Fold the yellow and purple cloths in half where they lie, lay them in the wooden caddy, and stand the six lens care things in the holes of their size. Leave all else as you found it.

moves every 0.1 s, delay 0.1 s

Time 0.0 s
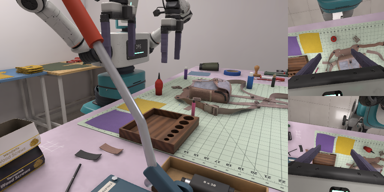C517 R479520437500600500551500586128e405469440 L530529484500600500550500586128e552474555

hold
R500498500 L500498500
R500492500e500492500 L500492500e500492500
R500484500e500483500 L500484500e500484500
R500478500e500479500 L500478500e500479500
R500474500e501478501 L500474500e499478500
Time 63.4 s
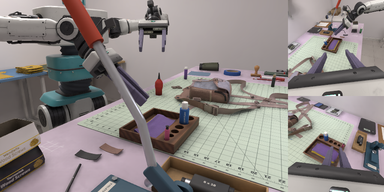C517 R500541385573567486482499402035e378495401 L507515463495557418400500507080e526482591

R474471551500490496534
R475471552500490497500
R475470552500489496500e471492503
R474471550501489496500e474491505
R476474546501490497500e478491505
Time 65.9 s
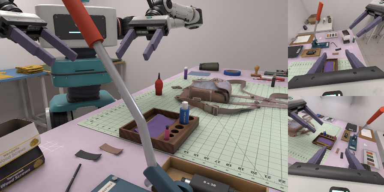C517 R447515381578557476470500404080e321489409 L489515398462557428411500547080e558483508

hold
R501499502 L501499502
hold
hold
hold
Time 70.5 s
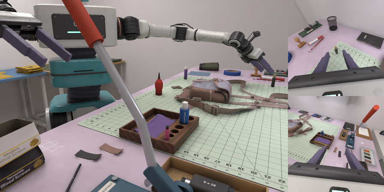C517 R446515381578557475469500405080e320489409 L664549525576562519524500403056e549500553

L526523505
L527523506
L522517505
L516510503500500500460
L508505501500500500460
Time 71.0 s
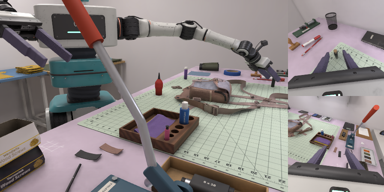C517 R446515380578557475469500405080e320489409 L677560529576562519524500403056e557496535

L502502500500500500460
hold
L500500500500500500460
L500500499500500500467
hold
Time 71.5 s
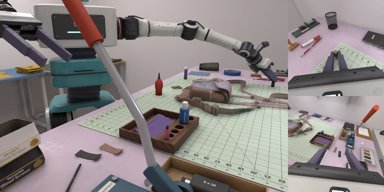C517 R446515380578557475469500405080e320489409 L678560529576562519524500403016e557496534

L500500500
L500498500
L500488500
L499475498500501500500
L494461493500503500500
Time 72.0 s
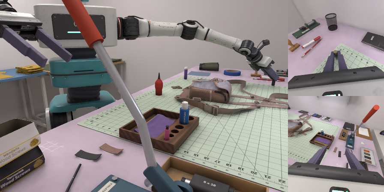C517 R446515380578557475469500405080e320489409 L678555528576562518523500403014e556495537

L489452488500505499500
L479454477500509499500
L469462466500514499500
L461478457500518499500
L455493451500521500500
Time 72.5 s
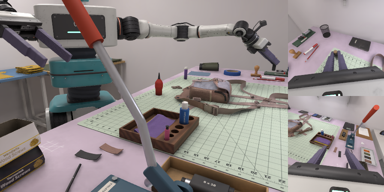C517 R446515380578557475469500405080e320489409 L666534516579561505506500400014e550499550

L452501448500522501500
L451503448500522501500
L451503447500522501500e489508513
L450503447500522501500
L450503448500522501500
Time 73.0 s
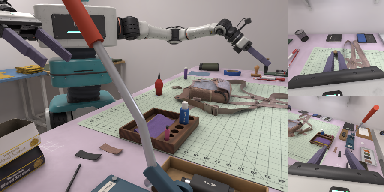C517 R446515381578557475469500405080e320488409 L641534488575561474467501406014e542503562

L449504448500522502500
L448503448500522502500e500501500
L448503448500522501500e502501498
L448503448499522501500e505498494
L447503448499522501500e507496492
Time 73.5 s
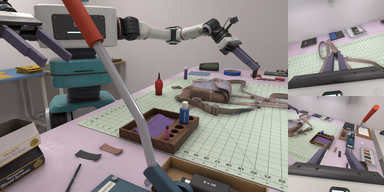C517 R446515381578557475469500405080e320489409 L613534460559561447433501426014e541504563

L447502449500522501500e510495488
L447503450500522501500e512493485
L447502451500522501500e514493480
L447502452500522501500
L448501452500522500500
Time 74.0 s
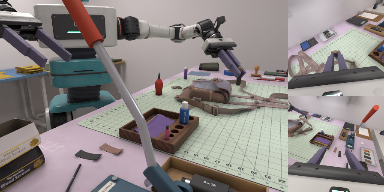C517 R446515381578557475469500405080e320489409 L585535432532562428409500459014e547501556

L448502453500521500500
L448501453500521501500
L448500454500521501500
L448500454499521500500
L448501455499521500500
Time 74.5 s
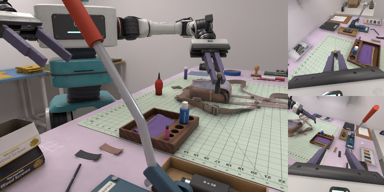C517 R446515381578557475469500405080e320489409 L556536406501562422400500498014e556493537

L448501455500521500500e507487450
L449500455500521500500e503488446
L449502456499521500500e498492443
L452508459499520500500
L461519467499516500500
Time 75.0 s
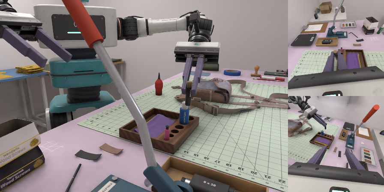C517 R446515380578557475469500405080e321489409 L525537379467562428409500542014e558488501

L472531476500511500500
L486531487500506500500
L495525495
L499514499
L500504501500500500500
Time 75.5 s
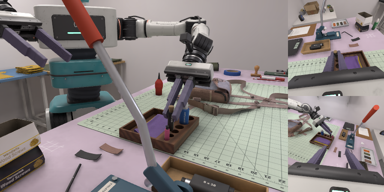C517 R446515380578557475469500405080e321489409 L517551372459562433414500552014e556494490

hold
L501500500
hold
hold
L501502501
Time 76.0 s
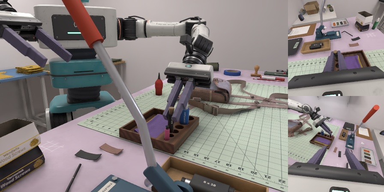C517 R446515380578557475469500405080e321489409 L517551372459562433414500552014e556495490

L502504501
L501507500
L500509500
L500512500
L500513500
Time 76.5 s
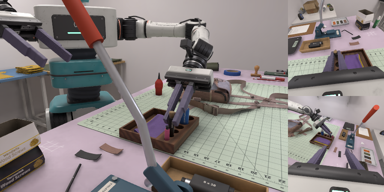C517 R446515380578557475469500405080e321489409 L517554372459562433414500552014e556496490

L500512500
L501508500
L501505500
hold
hold
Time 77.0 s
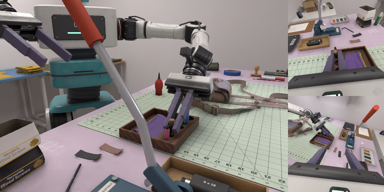C517 R446515380578557475469500405080e321489409 L518559372459562433414500552014e556499490

hold
R494505497501499504484 L499500500500500500510
R487511493503497508500 L500499502
R480516490504495513500 L504493507
R474521487504493517500 L509487514
R467526483505491522500 L512481521
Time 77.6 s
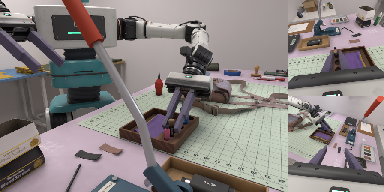C517 R439521377570569482475500403064e322488408 L519557374459562433414500552024e557498493

R461530480505490526500e519489487 L511476525500500500540
R458531479504489528500 L496468524499500501540
R459530480503490527500 L479464522499500501535
R467530483502492522500 L467463519499499501500
R477528486500495516500 L460462516499498501500
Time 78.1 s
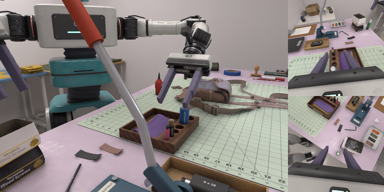C517 R419537366533594499494501400064e332485402 L516541387460560431414500551064e559490507

R489525492499497510500 L458461516
R498520497 L458462516499499501500e498482501
R501512499 L463466514499499502500e498483500
L468471512499499502500
L475478509
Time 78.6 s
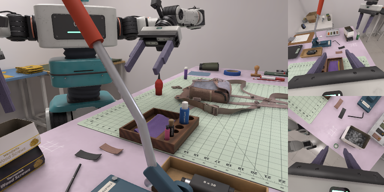C517 R415547364521598500498500400064e335487400 L496522394461558429412501548080e559483508

R500500500 L483485506
L492493503
L498499501500500500500
L500500500
hold
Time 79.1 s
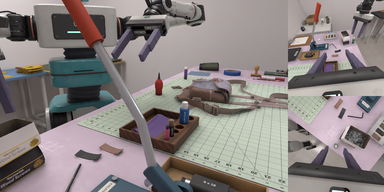C517 R415547364521598499498500400064e335487400 L488515397462558428412500547080e558479507

R500502500
R502510500
R504519500
R506525500
R506526500
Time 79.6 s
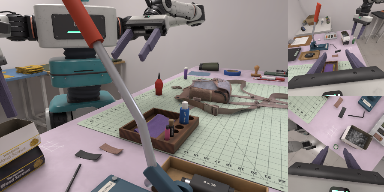C517 R416553363521598499498500400064e336490399 L488515397461558428412500547080e558479507

R505522500
R504516500500500500460
R502508499500500500460
R500502500500500500460
hold
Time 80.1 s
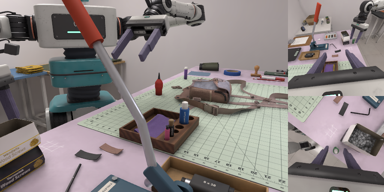C517 R418562363521598500498500400056e337492398 L488515397461558428412500547080e558479507

R500500500500500500460
R500500500500500500476
R500498500
R500488501
R499476504500502500500
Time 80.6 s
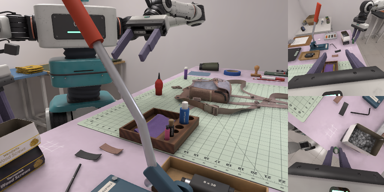C517 R418561364521598500498500400022e337492398 L488515397461558428412500547080e558479507

R494466516500505500500
R490459528500508500500e482482511
R486457538501510500500e480480514
R484458544501512501500
R484462543501512501500
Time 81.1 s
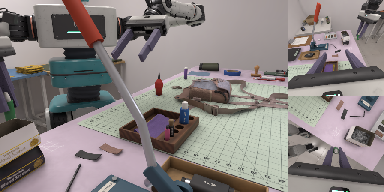C517 R414542375521598496487499401022e330485403 L488515397461557428412500547080e558480507

R486467537501511500500
R490476528502508500500
R493484520502505500500
R497492510
R499497503500501501500
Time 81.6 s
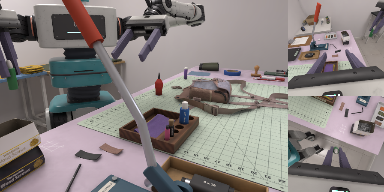C517 R407526393520598493469500405022e322480410 L488515397461557428412500547080e558480507

hold
R500500500500500500500
B500500501
B500500509
B500500524
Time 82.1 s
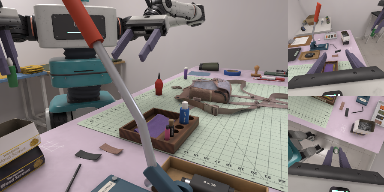C517 R407526393520598493469500405022e322479409 L488515397461558428412500547080e558480507

R502500500 L501500501 B500500540
L502500501 B500500553
B500500562
B500500567
B500500566
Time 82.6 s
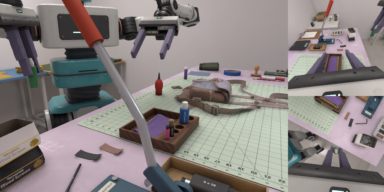C517 R425526392520598497485500401022e339479394 L505515409474558423405500532080e556480529

B500500561
B500500552
B500500538
B500500522
L499500499
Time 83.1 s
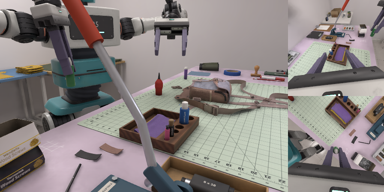C517 R449526396520598501506500400022e364479379 L523515430491557419401500511080e547480557

R499500499
L499500499
hold
hold
R510503499500498500500
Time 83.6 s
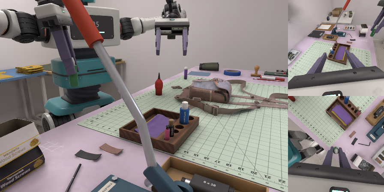C517 R450526396521598501507500400022e365479379 L523515430492558419401500510080e546480558

R521506497500497500500
R533509496500495500500
R543511495500493500500
R551513494500492499500
R556515492499491499500
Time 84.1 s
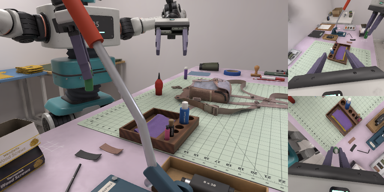C517 R466530394519598504517501401022e384479376 L523515430492558419401500510080e546479558

R558516492499491499500
R558516493499491499500e553502506
R559515493499490498500
R559515492499490498500
R558516492500491499500
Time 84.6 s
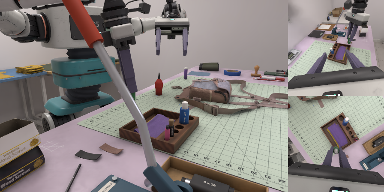C517 R495538391519598507532501405022e408481378 L523515430492558419401500510080e546479558

R557515493499491499500
R551515494499492498500
R542515494499494498500
R526516495499496499500
R512517498
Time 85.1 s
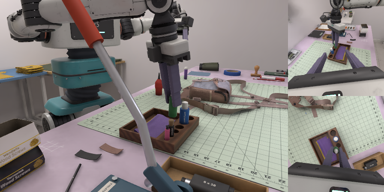C517 R523547387518598511547501412022e437487393 L523515430492558419401500510080e546479558

R504511499
hold
R500500499
hold
hold
R500501500
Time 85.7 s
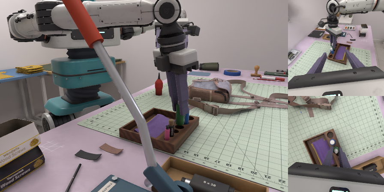C517 R526552387518598510548500412022e441489396 L523515430492558419401500510080e546480558

R500503500
R500507499
R500509499
R500511500
R500513500
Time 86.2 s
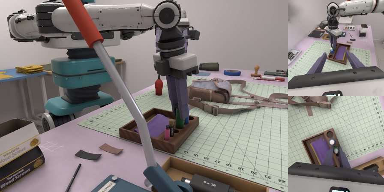C517 R526555387518598510548500412022e441491396 L523515430492558419401500510080e546480558

R500512500
R500509500
hold
hold
hold
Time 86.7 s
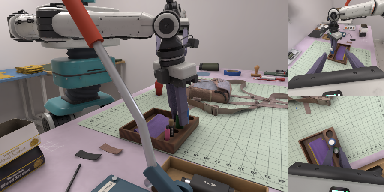C517 R526560387518598510548500412022e441493396 L523515430492558419401500510080e546480558

R500500500500500500511 L504502511501499500480
R500498500 L509504523502499500500
R498490500 L514505537503498500500
R496479499 L518508547505497500500
R492469499501501498500 L520509555506496499500
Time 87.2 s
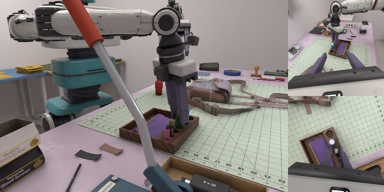C517 R526557386518598510548500412033e440492395 L528517443494560420400500507077e543483568

R487464500502503495540 L521510558507496499500
R481468504504506491540 L519509553506497500500
R478474509506508488526 L517508546506498500500
R475476511507509485500 L517508544506498500500
R472473513508510482500 L518508547506497500500e473522524
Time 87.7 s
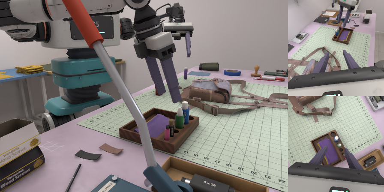C517 R515538389538591514537498407073e415487380 L539522474499569427400500501060e525497594

R468470515508511481500 L519508551506496500500
R466468515507512480500 L520509555506496500500
R466467514506512478500e425505497 L521511560507496500500
R470470512505511480500e435503502 L520511562507496500500e470517514
R475476510504509484500 L519511563507496501500e473518510
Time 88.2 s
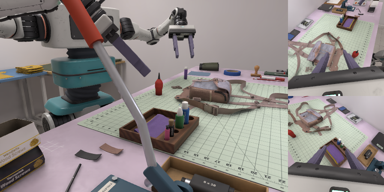C517 R497521396573568510515499401080e376489375 L549527505504576435400500494060e507508604

R482483508503506488500 L517511564508496501500e475513509
R488487505502504492500 L515511564508496501500e475508509
R493493503501502496500 L513511565508496501500e478506507
L511511566508496501500e481504505
L511511566508495501500e483499505
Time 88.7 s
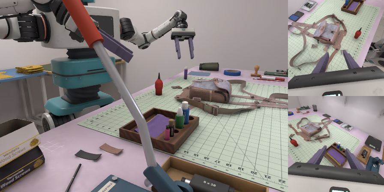C517 R491515399582557506507500400080e364490378 L556532536507582444401500487060e496513608

L511511565508495501500e481487508
L510511565508495501500e481474510
L510511566508496501500
L511513559508496501500
L510517550507496501500
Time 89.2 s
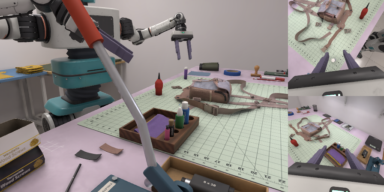C517 R491515399582558506508500400080e364490378 L561538572509589455402500479060e486507612

L507520530
L505521509503499500500
L504514499502499500500
L502505499
L500501500
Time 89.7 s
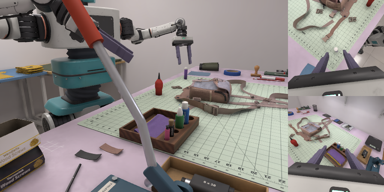C517 R491515399581558506508500400080e364490378 L564547582509591460403500476060e485506612

hold
hold
L501507497
L501517492e499507499
L502523489e499511498
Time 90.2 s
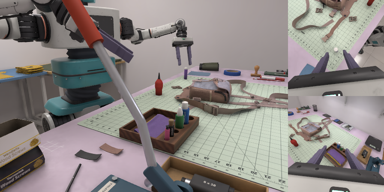C517 R491515399582558506508500400080e364490378 L564549581510591461403500476060e485506612

L502524489
L501521491
L501516493500500500460
L501509496500500500460
L500503499500500500460
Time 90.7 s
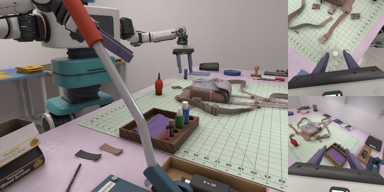C517 R491515399582558506508500400080e364490378 L565560576509591461403500476060e485509611

L500500500
L500499500500500500460
L500499500500500500465
hold
L500500500
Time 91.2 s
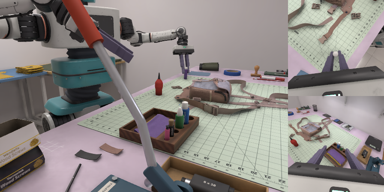C517 R491515399582558506508500400080e364490378 L565560575509591461403500476019e485509611

L500499500
L500490499
L500478498
L497466489500501500500e506495500
L494458476500503500500e511495499
L492465459500505500500
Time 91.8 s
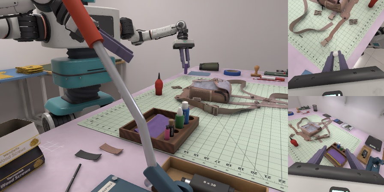C517 R491515399582558506508500400080e364490378 L564549572510591461403500477019e486508611

L489479445500507500500
L487489437499507500500
L486493434499507501500e526496493
L487495434499508501500e531496491
L487496434498508500500e535492487
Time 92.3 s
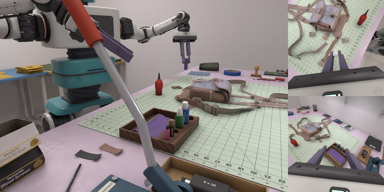C517 R491515399582558506508500400080e364490378 L557539537504592461400500491019e500503608

L487496434498508500500e538490484
L487495434499507500500e543487478
L487495433499507500500e546486471
L487496433499508500500
L487495434499508500500
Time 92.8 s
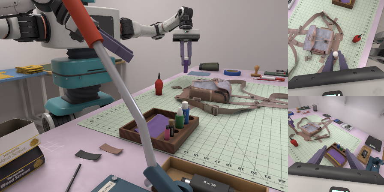C517 R491515399581558506508500400080e364490378 L551537504499592460400500504019e519497599

L487496434499507500500
L487495434499507500500
L486495434499507500500
L485495433498507500500
L485496434498507500500e522487438
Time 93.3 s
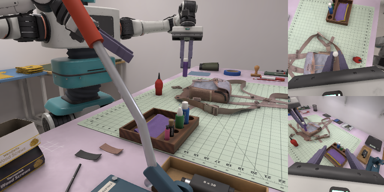C517 R491515399581558506507500400080e364490378 L543534468492592461402500518019e542488571

L485495434499507500500e516486437
L485495434499508500500e509486435
L484495434499508499500e503490435
L484495434498507499500e497492434
L485495434498507499500
